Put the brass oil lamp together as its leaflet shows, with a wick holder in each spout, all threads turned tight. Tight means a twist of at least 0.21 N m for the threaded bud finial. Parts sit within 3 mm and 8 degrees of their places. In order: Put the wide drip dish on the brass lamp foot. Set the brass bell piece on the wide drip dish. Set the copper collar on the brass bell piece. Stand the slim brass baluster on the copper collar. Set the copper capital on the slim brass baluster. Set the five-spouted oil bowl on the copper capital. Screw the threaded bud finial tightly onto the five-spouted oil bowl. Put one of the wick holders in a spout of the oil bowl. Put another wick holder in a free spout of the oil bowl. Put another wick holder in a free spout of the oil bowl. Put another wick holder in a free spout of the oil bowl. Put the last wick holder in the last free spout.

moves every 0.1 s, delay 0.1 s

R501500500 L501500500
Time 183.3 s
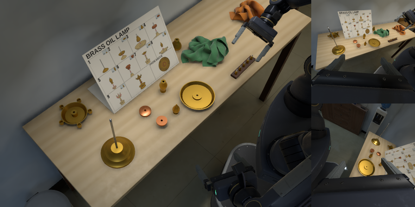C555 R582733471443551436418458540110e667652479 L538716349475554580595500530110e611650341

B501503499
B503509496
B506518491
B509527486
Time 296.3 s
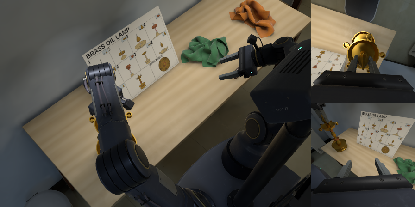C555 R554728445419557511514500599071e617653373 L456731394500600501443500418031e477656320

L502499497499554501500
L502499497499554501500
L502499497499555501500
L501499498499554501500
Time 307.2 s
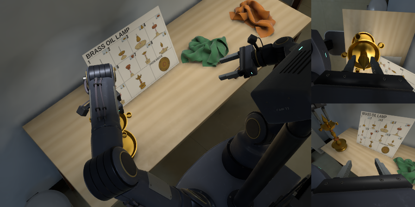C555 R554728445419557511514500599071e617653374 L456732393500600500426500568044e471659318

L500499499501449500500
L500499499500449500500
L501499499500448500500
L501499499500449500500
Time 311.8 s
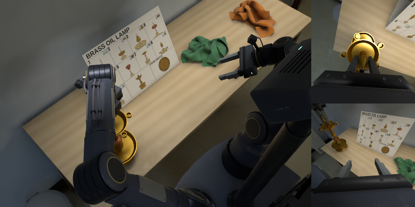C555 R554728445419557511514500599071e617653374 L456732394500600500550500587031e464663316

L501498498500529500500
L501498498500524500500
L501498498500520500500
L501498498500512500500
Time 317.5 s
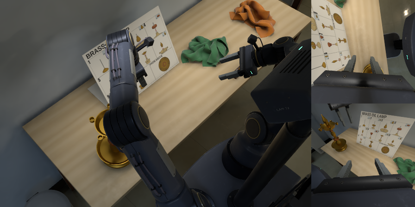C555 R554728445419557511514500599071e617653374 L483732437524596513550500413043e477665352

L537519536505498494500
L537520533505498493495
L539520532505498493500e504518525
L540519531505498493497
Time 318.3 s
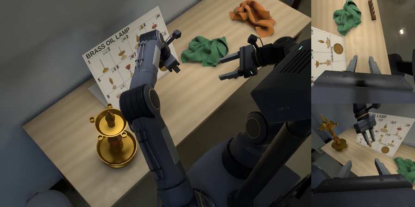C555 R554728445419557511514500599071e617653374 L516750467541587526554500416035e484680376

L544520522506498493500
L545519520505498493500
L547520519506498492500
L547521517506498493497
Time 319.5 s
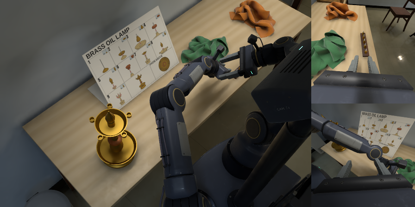C555 R554728445419557511514500599071e617653373 L577778488563561548561500421028e504711397

L517509503504499495500
L509506502503499497500
hold
hold
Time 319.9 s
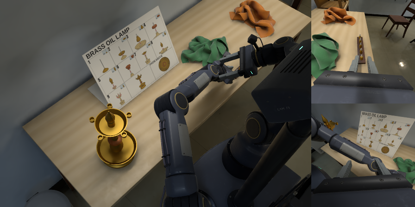C555 R554728445419557511514500599071e617653373 L585783489566554553562500422025e507720399

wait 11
L500499498
L502502500
L506509505
L510514509500501499500
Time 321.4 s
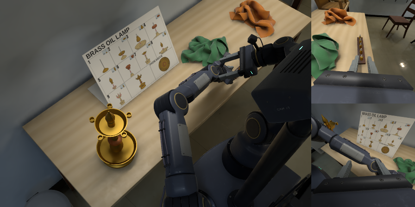C555 R554728445419557511514500599071e617653373 L586784490566553553563500422025e507720399

L511516511
L510514509
L507509506500499500500
L504505503
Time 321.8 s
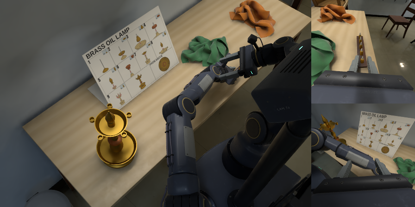C555 R554728445419557511514500599071e617653373 L590790494567552553562500421025e515730400

hold
hold
L500498499500500500475
hold
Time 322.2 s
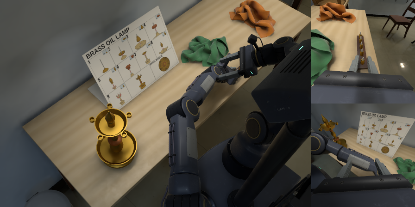C555 R554728445419557511514500599071e617653373 L591792495566553553563500422025e517732400

hold
hold
hold
hold
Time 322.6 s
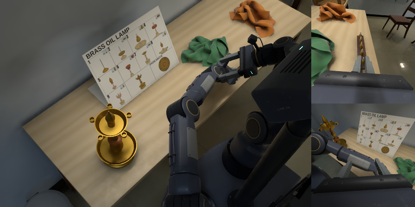C555 R554728445419557511514500599071e617653373 L591792495566553553563499422011e517732400

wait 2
L498492499
L494485500500499500500
L481481502501496500500
L468482500500493500500
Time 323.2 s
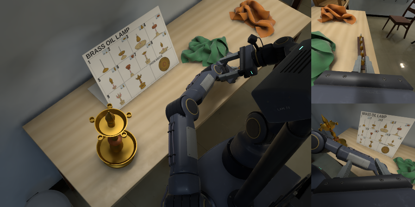C555 R554728445419557511514500599071e617653373 L590789496566553553563499422011e516729400

L457479494500491500500
L455476486500490500500
L456474478500490500500
L460475473500490500500
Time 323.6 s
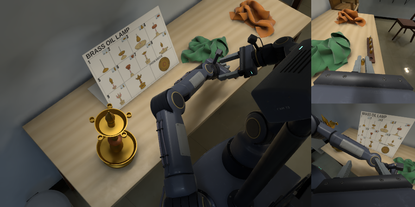C555 R554728445419557511514500599071e617653373 L574780493559552562572500431011e502715397

L461475470500490500500
L463475468499491500500
L464475466499490500500
L465475465500490500500
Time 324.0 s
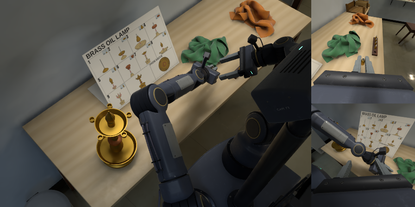C555 R554728445419557511514500599071e617653373 L557770481549552570582499442011e488697388

L466475464500490500500e486461467
L466475464500491500500
L467476464500491501500
L467477464500490500500
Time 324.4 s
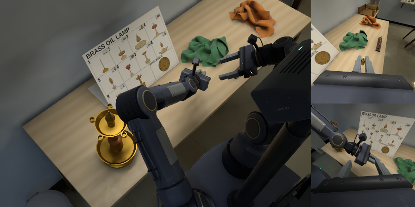C555 R554728445419557511514500599071e617653374 L542759466539552576589499455011e480681373

L467477463500490500500
L467476463500490500500
L467476462500490500500
L467477462500490500500e504472451
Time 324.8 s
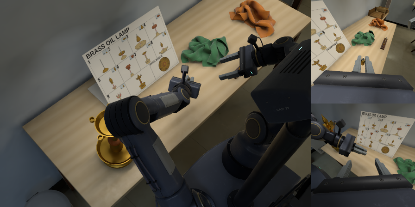C555 R554728445419557511514500599071e617653374 L527750451527552581595500469011e476668356

L467478463499490500500
L466478463499490500500
L466479463500490500500
L464479463500489500500
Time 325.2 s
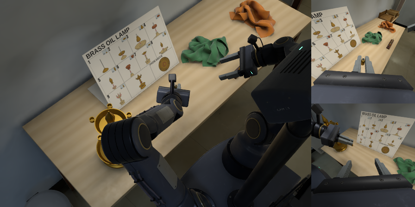C555 R554728445419557511514500599071e617653374 L512740435514553584599499484011e478657333

L464480463500489500500
L464480463500489500500
L463481464500488500500
L462483465500488500500
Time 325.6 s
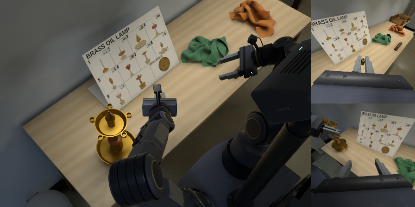C555 R554728445419557511514500599071e617653374 L496732419500552585600499501011e486652309

L460483464500488500500
L459485464500487500500
L457487464500486501500
L456489465499485501500
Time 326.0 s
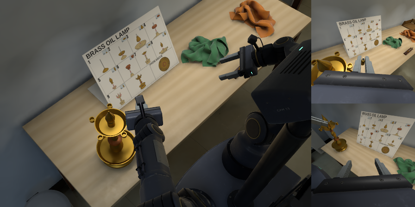C555 R554728445419557511514500599071e617653374 L481726405486552584599499517011e499652289

L454492466499484500500e535500490
L454496468500483500500e527499498
L455502471500482500500
L459509475500482500500
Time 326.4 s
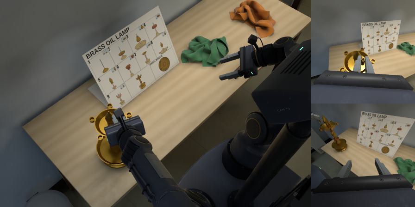C555 R554728445419557511514500599071e617653374 L460722389465553578591499541011e513653283

L470514483500485501500
L482517490499488501500
L491515496499492500500
L496510498500495500500
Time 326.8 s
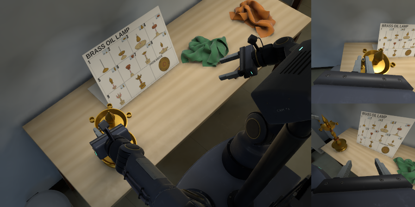C555 R554728445419557511514500599071e617653374 L447727381449553568580500560011e511652287

L500504499
L501501500
hold
hold
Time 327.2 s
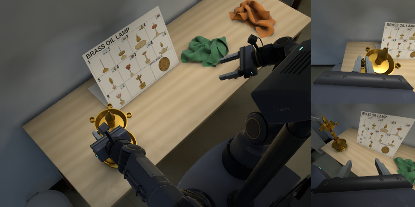C555 R554728445419557511514500599071e617653374 L446730381446553565577500564011e509651288

hold
hold
L500500500
L500500501
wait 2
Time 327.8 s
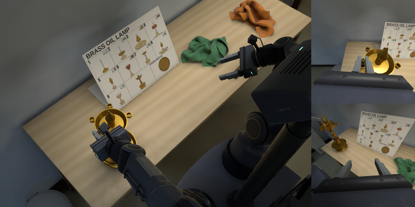C555 R554728445419557511514500599071e617653374 L446730381446553565577500564011e508651289

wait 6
L501500499
L502501497
L502502496
L501503498
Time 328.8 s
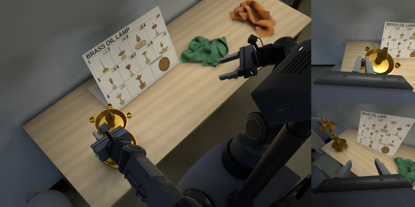C555 R554728445419557511514500599071e617653374 L446730381446553565577500564011e508651288

L501504499
L500505499
L500505500
L500505500
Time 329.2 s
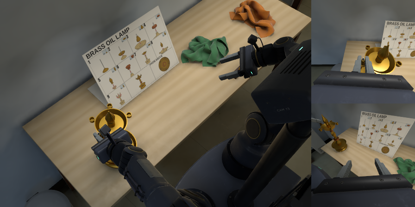C555 R554728445419557511514500599071e617653374 L446732380446553566577500564011e507652288

L500504500
hold
hold
L500500499500500500515
hold
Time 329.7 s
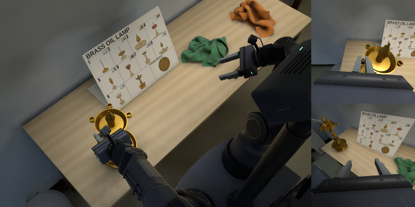C555 R554728445419557511514500599071e617653374 L446733380446552566577500564011e505652289

hold
hold
hold
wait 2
L500500500
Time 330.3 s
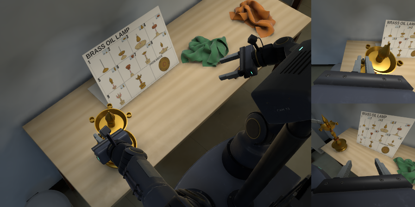C555 R554728445419557511514500599071e617653374 L446733380446552566577500564011e505652289

R501500501500500500495 L501499499
R504506511500503499500 L504492494
R508513524500507498486 L508484488
R513522534499509497500 L509480483500501499500
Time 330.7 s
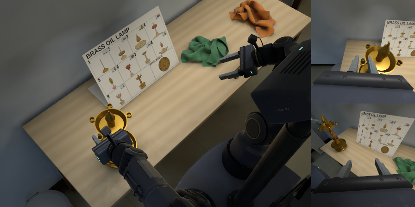C555 R554728446419557512514500599071e617653375 L447733380446553566577500564026e508652287

R517531540499510497478 L505480479499503499514
R519534541499510497500 L497486470497506498500
R520535539500510497493 L489493460495509496528
R523536537500510498500 L488499453494512496500
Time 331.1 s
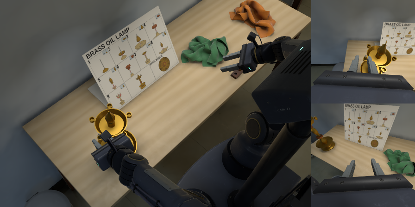C555 R561741463424561522529501596049e611651394 L449724370449555567580500560026e526655281

R526536536500511498493 L490504450495513497538
R529534534500511499500 L495507450497513498500
R531533531501511501495 L498507452498512499518
R534533529501513502500 L502506452500513500500
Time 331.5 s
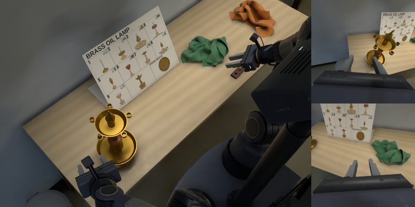C555 R570754477429563532541500591035e604654417 L445725352463560571588500547059e530658275

R536532528502513502497 L505505454501513501500
R538532526503514503500 L505505460502512501500
R538533523503515503500 L504504470502509501500
R530530518503514503500 L502504481501506500500
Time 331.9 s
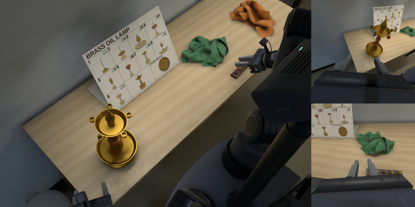C555 R587771491435560547559500581027e603665437 L447727330478558578596500527069e530660272

R521526514503511503500 L501503489500504500500
R510518509502508502500
R503510505
R499504502501502500500
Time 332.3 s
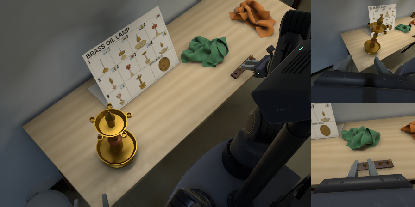C555 R597782498442555559571501570027e607677448 L447728325483557580598500521069e527660271

R499501500
hold
hold
hold
hold
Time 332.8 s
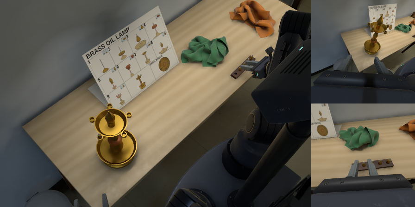C555 R597783498443555561573500569027e607678449 L447728325483558580598500521069e527660271

hold
R499499500
hold
R500499500
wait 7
R497507502
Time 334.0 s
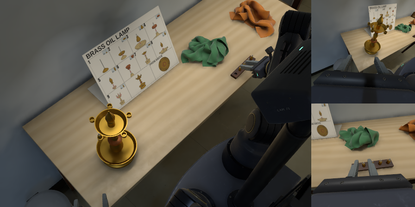C555 R597783498443555561573500569027e607678449 L447728325483558580598500521069e527660271

R494515505
R494518506
R494516506
R496511504
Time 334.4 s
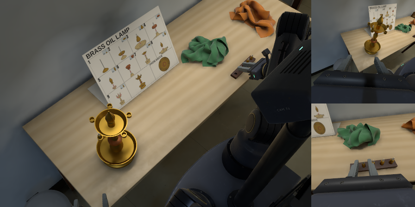C555 R595789500442555561573500569027e606682452 L447728325483558580598500521069e527660271

R497507502
hold
hold
hold
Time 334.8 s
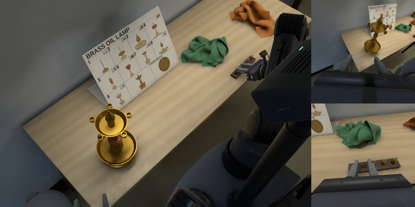C555 R594792502443555561573500569027e606685454 L447728325483558580598500521069e527660271

R500500500500501500473
hold
hold
hold
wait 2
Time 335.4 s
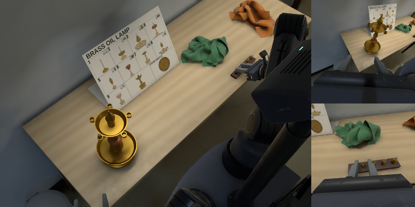C555 R594792502443555561573500568027e606685455 L447728325483558580598500521069e527660271

hold
hold
hold
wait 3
R499491498500499500500
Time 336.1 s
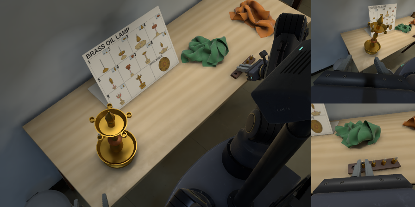C555 R594792502443555561573500568010e606685455 L447728325483558580598500521069e527660271

R498481496500498500500
R492472489500495500500
R485467482500491500500
R476464477500488500500
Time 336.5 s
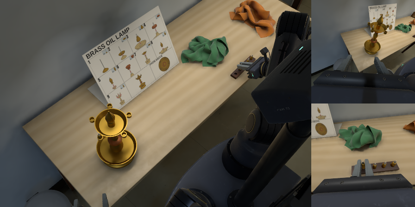C555 R592785500441555559571500571010e605679450 L447728325483558580598500521069e527660271

R469463475500487500500
R464465474500487500500
R461466474500487500500
R460469474500488500500
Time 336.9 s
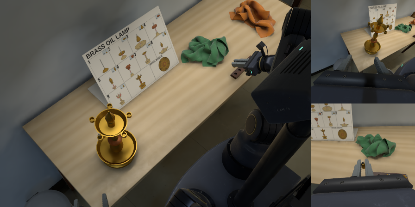C555 R579770489431555548557500582010e603665436 L447728325483558580598500521069e527660271

R458469473499488501500
R458472474499488501500
R458473474500488500500
R458475474500488500500
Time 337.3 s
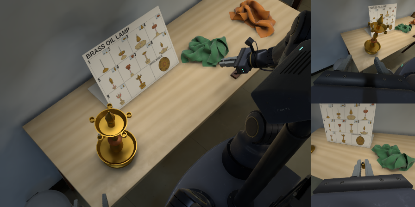C555 R561757478424555534541500591010e603656421 L447728325483558580598500521069e527660271

R457476473500488500500
R457477474500488501500
R457478473500488501500
R456479473500488500500
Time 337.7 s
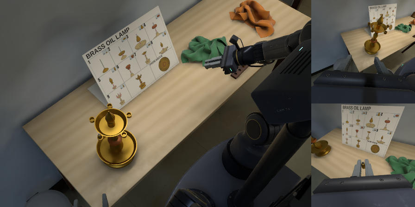C555 R545748468420555522527500596010e606652410 L447728325483558580598500521069e527660271

R456480473500489500500
R454480472500488501500
R455481472500488501500
R456483472500488500500
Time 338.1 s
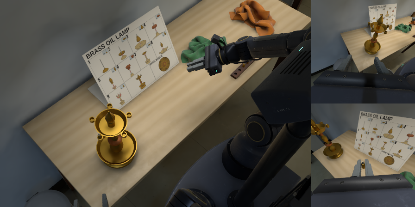C555 R523738455417555506507500600010e607652407 L447728325483558580598500521069e527660271

R456484471500488500500
R455485470500488501500
R455486470500488501500
R455487471500488500500
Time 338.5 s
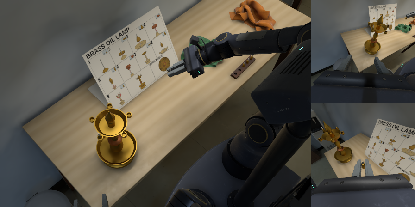C555 R503731442417555491489500599010e603652411 L447728325483558580598500521069e527660271

R455487470500487500500
R456489470500487501500
R456491469500487501500
R456492469500487500500
